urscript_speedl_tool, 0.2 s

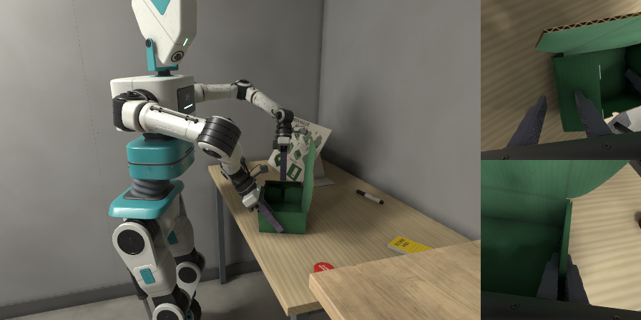R 122 538 964, 61 79 -9, -14 0 -99, 9. L 166 461 1222, -5 94 -34, -13 -34 -93, 52. Base. Camera 1342, -1 29 96, 100 2 0

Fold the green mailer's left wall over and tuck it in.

speedl(in_tool([0.000, 0.000, 0.000, 0.00, 0.00, 0.00]), a=5) # right
rq_move(255) # right
speedl(in_tool([0.000, 0.050, 0.068, 0.06, -0.01, 0.00]), a=5) # left
rq_move(111) # left
set_base([0.000, 0.000, 0.00])
